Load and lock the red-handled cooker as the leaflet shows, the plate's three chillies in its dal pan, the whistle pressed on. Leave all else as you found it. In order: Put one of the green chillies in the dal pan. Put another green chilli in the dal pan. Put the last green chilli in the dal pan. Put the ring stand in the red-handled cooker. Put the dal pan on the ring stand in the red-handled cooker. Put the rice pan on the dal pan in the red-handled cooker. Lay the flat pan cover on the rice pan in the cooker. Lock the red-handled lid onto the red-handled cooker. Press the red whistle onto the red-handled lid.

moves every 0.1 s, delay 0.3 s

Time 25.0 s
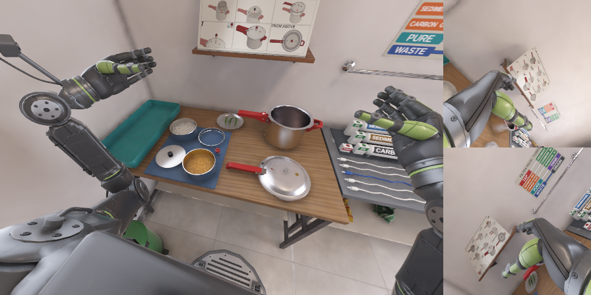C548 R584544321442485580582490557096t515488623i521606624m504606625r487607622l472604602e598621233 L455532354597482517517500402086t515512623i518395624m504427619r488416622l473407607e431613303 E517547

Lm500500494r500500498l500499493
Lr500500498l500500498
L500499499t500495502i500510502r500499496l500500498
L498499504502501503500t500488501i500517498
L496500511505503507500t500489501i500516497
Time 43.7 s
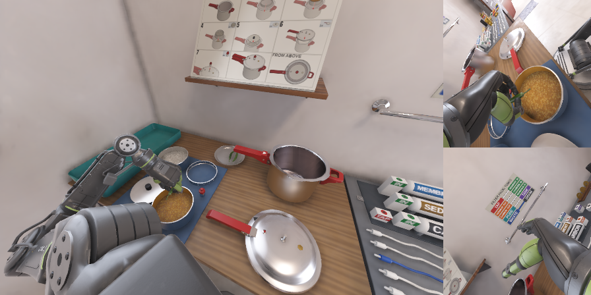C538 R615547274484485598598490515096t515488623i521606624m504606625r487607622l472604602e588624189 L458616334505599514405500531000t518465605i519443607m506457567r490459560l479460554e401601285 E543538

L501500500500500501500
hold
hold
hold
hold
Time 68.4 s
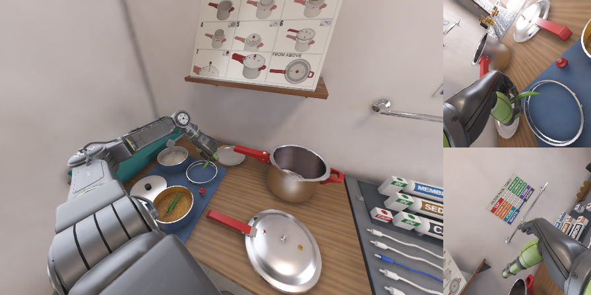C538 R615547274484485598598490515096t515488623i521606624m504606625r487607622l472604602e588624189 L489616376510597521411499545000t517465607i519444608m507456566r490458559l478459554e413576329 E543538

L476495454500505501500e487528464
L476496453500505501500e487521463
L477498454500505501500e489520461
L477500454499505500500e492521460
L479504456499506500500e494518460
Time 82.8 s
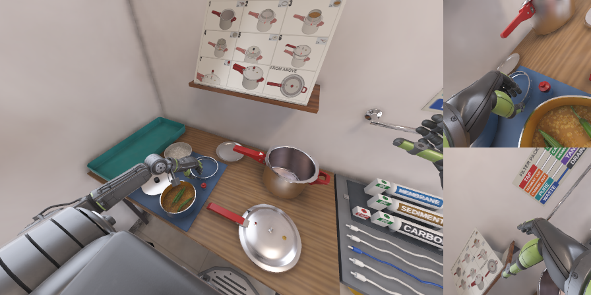C544 R597545307455485588589490544096t515488623i521606624m504606625r487607622l472604602e597622218 L472651361516598513424520438020t515471624i521435625m504435625r488434622l472432609e397605283 E526544

L500503499i500505500r500505500l500506500
L500501499t500496500i500505500m500505500r500505500l500505500
Lt500496500i500505500m500505500r500505500l500505500
Li500505500m500505500r500505500l500506500
Lt500496500i500506500m500505500r500505500l500506500
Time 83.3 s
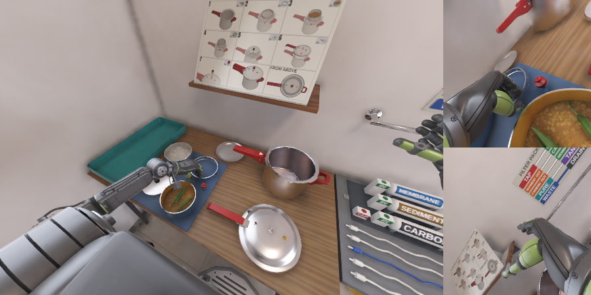C544 R597545307455485588589490544096t515488623i521606624m504606625r487607622l472604602e597622218 L472656361516598513424520438012t515466624i521440625m504440625r488439622l473438609e398606283 E526544

Lt500501500i500501500m500505500r500505500
Lt500496499i500504499m500500499r500506500l500504500
Lt501488496i500507497m500501499
Lt502480492i499511495m501502498
Lt502479491i499512494
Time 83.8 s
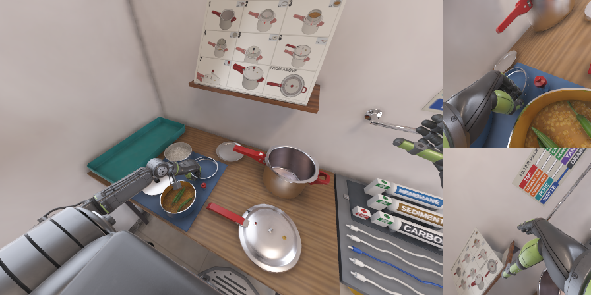C544 R597545307455485588589490544096t515488623i521606624m504606625r487607622l472604602e597622218 L472656361516598513424520438003t515464625i521444626m504447625r488446622l472446610e398606283 E526544

L501499499t501481492i499512495m500504498r501505498l501501500
L501498499t501483493i499513495r501507497
L500494499
L500488499
L504477498
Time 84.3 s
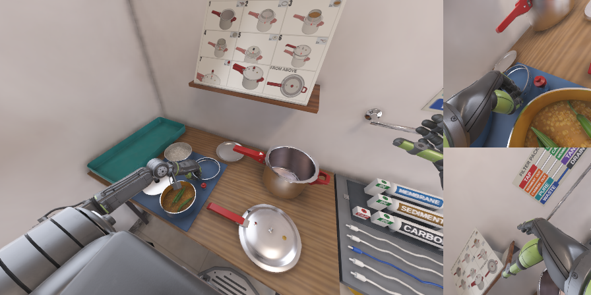C544 R597545307455485588589490544096t515488623i521606624m504606625r487607622l472604602e597622218 L472656361516598513424520438000t516459623i521445625m504449624r487449623l472449610e398606283 E526544

L508467496
L515457493501500499500
L521453491
L525452490501500499500e507500514
L527454490t500484493i500514494
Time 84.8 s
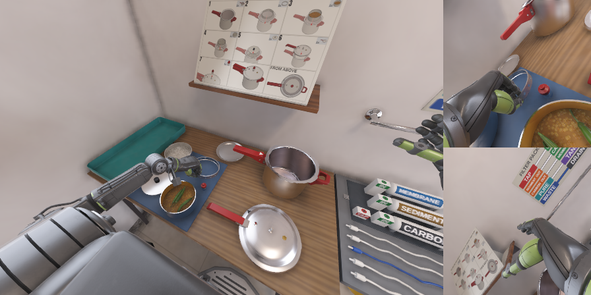C544 R597545307455485588589490544096t515488623i521606624m504606625r487607622l472604602e597622218 L474647360516598513424520438000t516459623i520445626m504450623r487451622l473449610e397604284 E526544

L531456491501500499500
L534459492
L539463494
L543466496501501499500t499483494
L546471498
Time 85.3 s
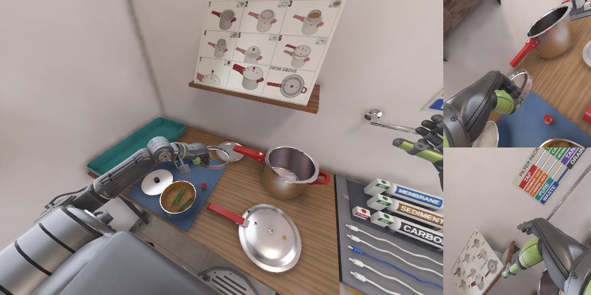C544 R597545307455485588589490544096t515488623i521606624m504606625r487607622l472604602e597623218 L488623355517597514424522438000t516459623i521445626m504450623r487451622l473449610e401604293 E526544

L549476499
L551482499501500498500t497484493
L551485498
L551489496
L552492494501501499500
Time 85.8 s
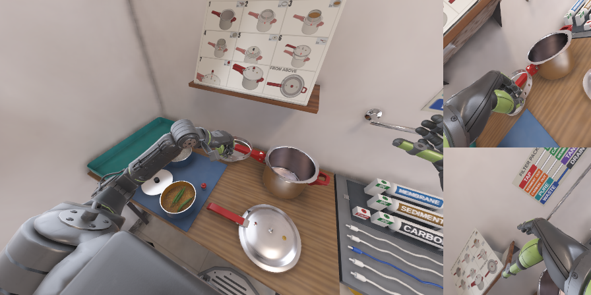C544 R597545307455485588589490544096t515488623i521606624m504606625r487607622l472604602e597623217 L511606354518597514424523439000t517459624i522445626m504450623r488451622l473449610e423606313 E526544

L552495492
L551498489501500499500
L550502487
L549506485501500498500
L544511483e532500495
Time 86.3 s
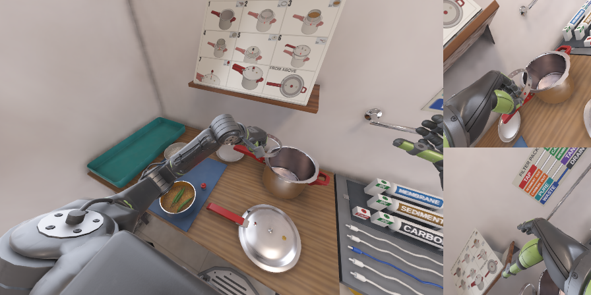C544 R597545307455485588589490544096t515488623i521606624m504606625r487607622l472604602e596623217 L540602351519597515424525440000t517459623i522445626m504450623r488451622l473449610e452607321 E526544

L537514484502500498500t496484493r501505497e522497497
L526515488e515500496
L516513492
L507508495
L502502498
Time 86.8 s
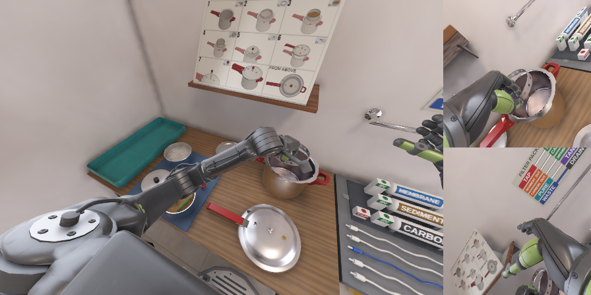C544 R596545307455485588589490544096t515488623i521606624m504606625r487607622l472604602e596622217 L565607344521596517425527440000t517460623i522445626m504450623r487451622l473449610e471606320 E526544

L499500499
hold
hold
Lt495484493
hold
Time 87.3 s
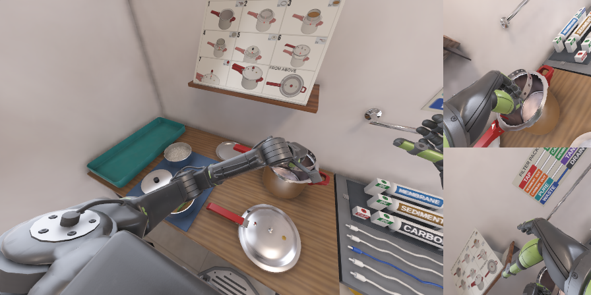C544 R596545307455485588589490544096t515488623i521606624m504606625r487607622l472604602e596622218 L570611341522596517425527440000t516460623i522445626m504450623r487451622l473449610e474607318 E526544

hold
hold
hold
L497498500
hold
hold
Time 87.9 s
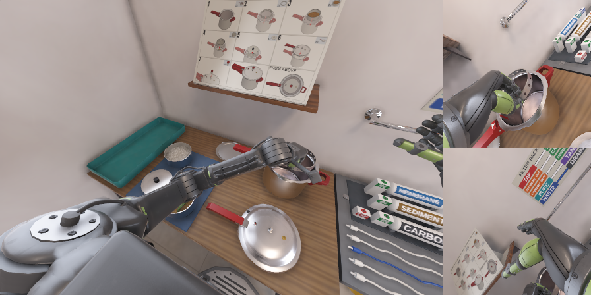C544 R597545307455485588589490544096t515488623i521606624m504606625r487607622l472604602e596622217 L570611341522596517425528440000t516460623i522445626m504450623r487451622l473449610e474607318 E526544

Lt495485494i498515494r501506497
hold
L499500499500500501500
L498507500498501503500
L497514502495501505500
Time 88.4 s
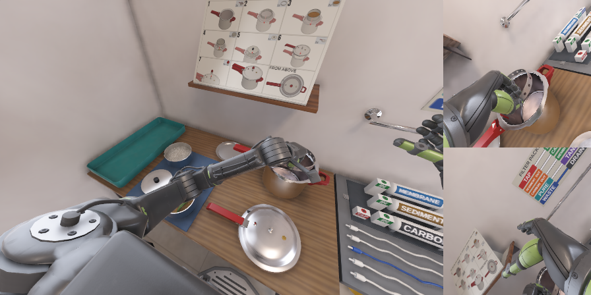C544 R596545307455485588589490544096t515488623i521606624m504606625r487607622l472604602e596622217 L570611342522596517425528440000t516460623i521445626m504450623r487451622l473449610e473607318 E526544

L497521505492500507500
L499525506490500509500
L502526507488501510500
L504524507488500510500
L504523506490500508500
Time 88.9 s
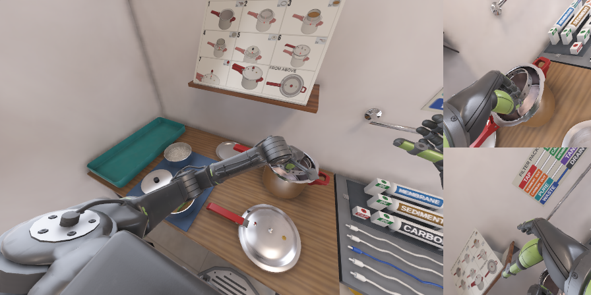C544 R597545307455485588589490544096t515488623i521606624m504606625r487607622l472604602e596622217 L569619343512599508422515439000t515460624i520446626m504450623r487451621l473449610e475607318 E526544

L503523504492500506500
L501518503495500503500
L500512501
L499510500500500500500
L499510500
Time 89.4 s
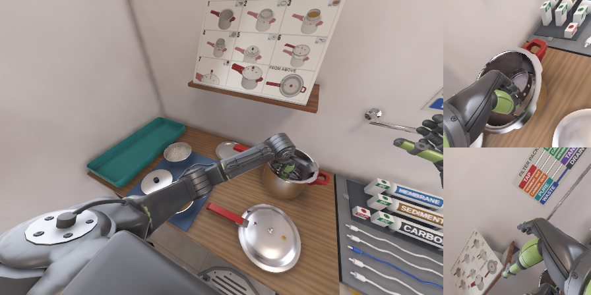C544 R596545307455485588589490544096t515488623i521606624m504606625r487607622l472604602e596622217 L571633345497599488422490439000t515460624i520446626m504450623r487451621l473449610e482604317 E526544

L499509500
L499509500500500500500
L499507500
L499505499499500501500
L497506498497500503500
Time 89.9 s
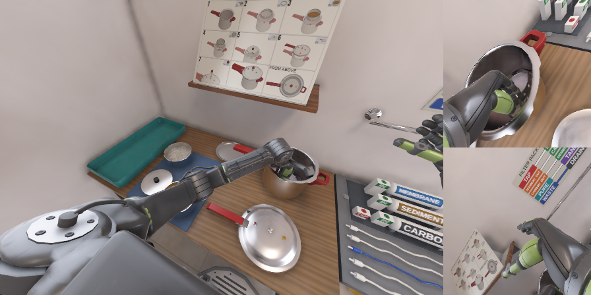C544 R596545307455485588589490544096t515488623i521606624m504606625r487607622l472604602e596622217 L571639346496599487422489439000t515460624i520446626m504450623r487451621l473449610e482605316 E526544

L496508497494500505500
L496509497492500506500
L496509497492500506500
L496509498492500506500t496484493i500513494m501500500
L496510498493500506500e510488504
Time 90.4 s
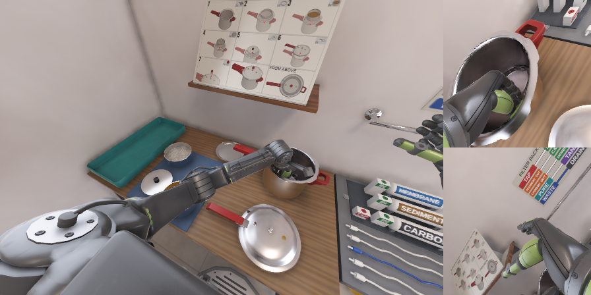C544 R596545307455485588589490544096t515488623i521606624m504606625r487607622l472604602e596622217 L570644345490598480423480440000t515460624i520446625m504450623r487452621l473449610e484605316 E526544

L496511498493500505500e509487505
L496510498494500504500t496482493i500511496m500501500r501504498e509490503
L497509498498500502500e503498500
L497508498502500499500
L497507497502500498500
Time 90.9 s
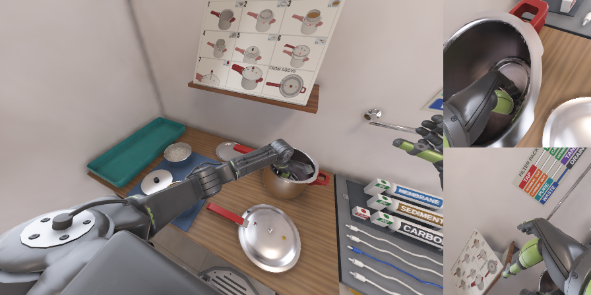C544 R596545307455485588589490544096t515488623i521606624m504606625r487607622l472604602e596623217 L568650343480592467426463444000t514462624i520448625m505450623r487453621l473449610e489600316 E526544

L497505498502500498500
L498502499
hold
Lt497481492r501502499
hold
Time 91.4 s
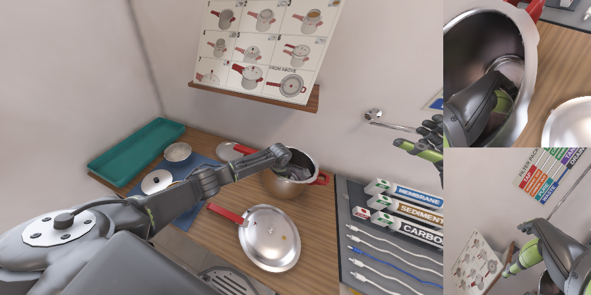C544 R596545307455485588589490544096t515488623i521606624m504606625r487607622l472604602e596622217 L568653343481593469425465443000t514462624i520448625m505451623r488453621l473449610e488602316 E526544

Lt498485495i500508497
Lt499495499i500503499r500501500
Lt500501500i500499500m500499500r499499500l500499500
Lt500503500i500497500m500496500r499497500l500496500
Lt500505499i500495500m500494500r500494500l499494500
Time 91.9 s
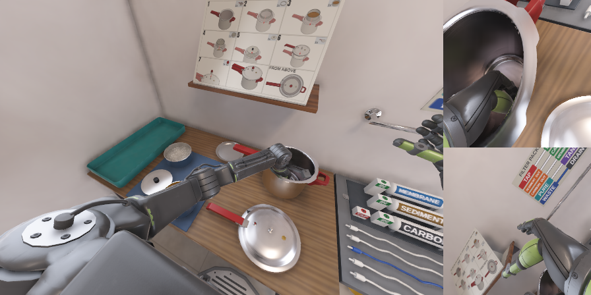C544 R596545307455485588589490544096t515488623i521606624m504606625r487607622l472604602e596622217 L568654343480593469425465443000t514462624i520448625m505451623r488452621l473449610e488602316 E526544

Lr500496500l500495500
hold
L499500499t500504500
hold
Lt500503501
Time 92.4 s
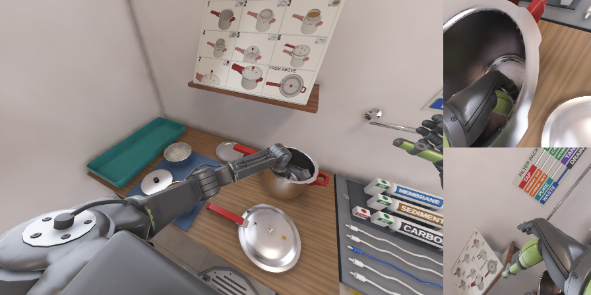C544 R596545307455485588589490544096t515488623i521606624m504606625r487607622l472604602e596622217 L568654343480593469426465443007t514466624i520443625m505445623r487447621l472444609e488602316 E526544

hold
L500500500
L500498500
L499493500
L499487500
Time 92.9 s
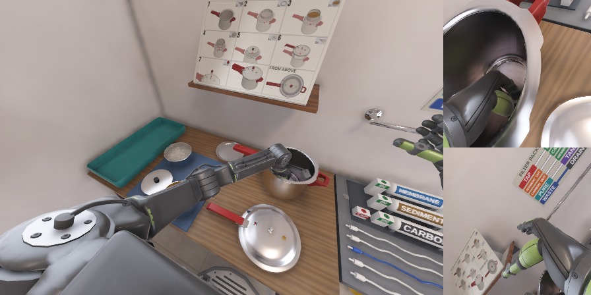C544 R596545307455485588589490544096t515488623i521606624m504606625r487607622l472604602e596622218 L568654343481593469425465443010t514469624i520442625m505445623r487447621l473443609e488602316 E526544

L500479501502500498500t500499500
L501473503504500496500t500497500i500498500m500497501r500494500l500494500
L502472506508500493500t501497500i501498500m500496502r500493500
L504473507511499490500t501503500i501493500m500491502r500489501l500493500
L503473507512499489500t501504500l500494500
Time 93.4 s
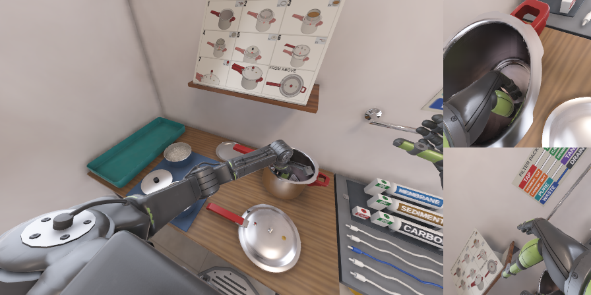C544 R596545307455485588589490544096t515488623i521606624m504606625r487607622l472604602e596622217 L568648343482594471425468442011t514469625i520442625m505445623r487447621l473443609e487601317 E526544

L502472505512500489500
L500471502513500489500
L499469500513500489500
L498468498512500489500
L497469498512499490500
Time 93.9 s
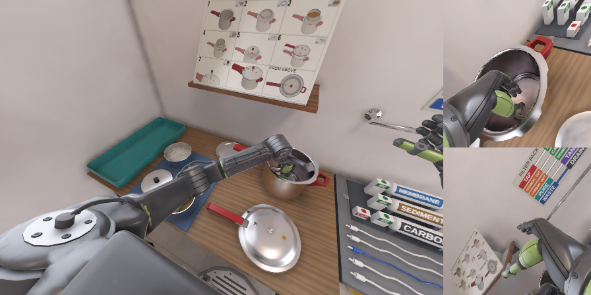C544 R596545307455485588589490544096t515488623i521606624m504606625r487607622l472604602e596622217 L571633348501600491422495438020t515471625i521435625m504436625r487435622l473434610e480602319 E526544

L496471498511499490500
L497473497510500491500e489500503
L497478498508500493500
L498484498506500495500
L498492499504500497500
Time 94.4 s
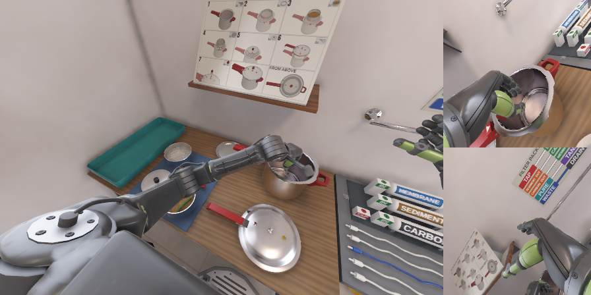C544 R597545307455485588589490544096t515488623i521606624m504606625r487607622l472604602e596622217 L571617348521597513424525439021t515471625i521435625m504436625r487435622l473433610e473605320 E526544

hold
hold
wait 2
L490499497499496500500
L480500494499492500500
L469501491500487500500
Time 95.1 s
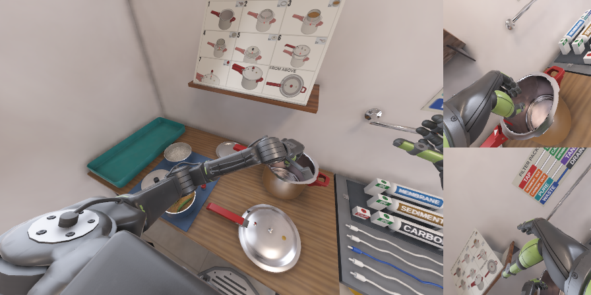C544 R597545307455485588589490544096t515488623i521606624m504606625r487607622l472604602e596622217 L571611347527594521426534442021t515471625i521435625m504436625r487435622l473433610e470605321 E526544

L460503489500484500500
L457504489499482500500
L457506489499481501500
L459508489499481501500
L459510489499482501500
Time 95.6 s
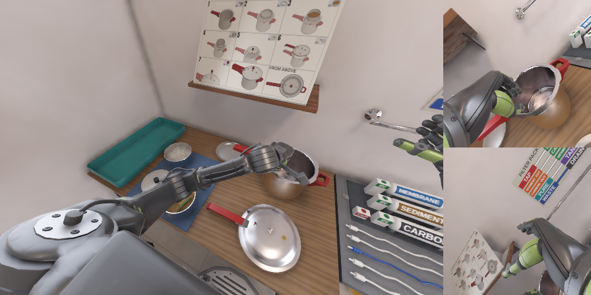C544 R596545307455485588589490544096t515488623i521606624m504606625r487607622l472604602e596622217 L559612344523594525438534430021t515471625i521435625m504436625r487435622l473433610e464610318 E526544

L459511490499482501500e483510489
L459511490499482500500
L459512489499481501500
L460513489499481501500
L460513490499482501500
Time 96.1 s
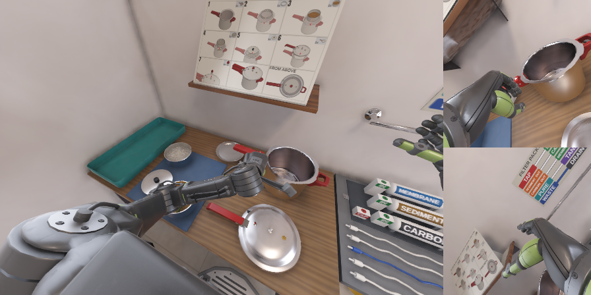C544 R597545307455485588589490544096t515488623i521606624m504606625r487607622l472604602e596622217 L536617339513595529465532412021t515471625i521435625m504436625r487435622l473433610e455617311 E526544

L460513490499482501500e485513477
L460513489499481501500e490521460
L459513489499481501500e493524449
L459513488499482501500e491519449
L458513488499482501500e489513453
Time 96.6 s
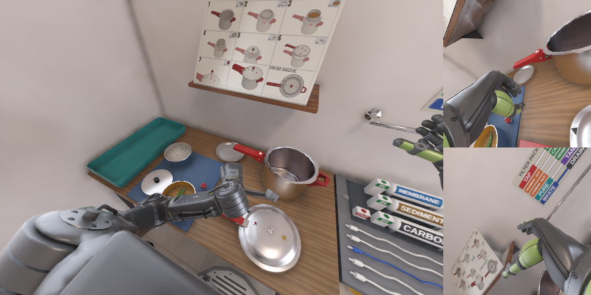C544 R597545307455485588589490544096t515488623i521606624m504606625r487607622l472604602e596622218 L514624334503595530497530405021t515471625i521435625m504436625r487435622l473433610e446624301 E526544

L456514487499481501500e488509452
L456513486499482500500e490507447
L458513486499483500500e493504442
L461512486499485501500e497500444
L470511489500488502500e496497460
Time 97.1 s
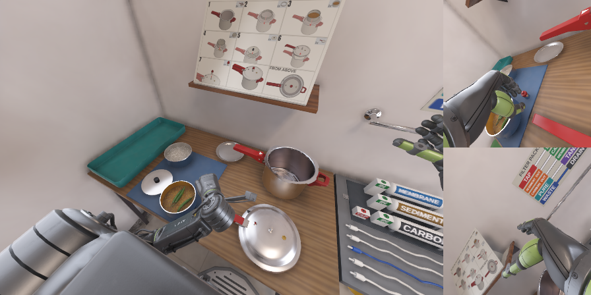C544 R597545307455485588589490544096t515488623i521606624m504606625r487607622l472604602e596622218 L491631328492596527530528409021t515471625i521435625m504436625r487435622l473433610e440633275 E526544

L480509493500491501500
L489505497500495500500
hold
hold
hold
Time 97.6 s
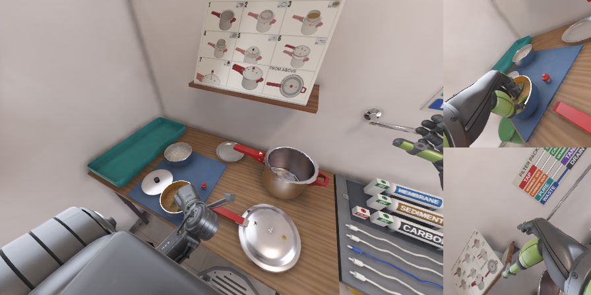C544 R597545307455485588589490544096t515488623i521606624m504606625r487607622l472604602e597623218 L473638322486596523552527419021t515471625i521435625m504436625r487435622l473433610e436633252 E526544

hold
hold
hold
L501500500
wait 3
L500504500
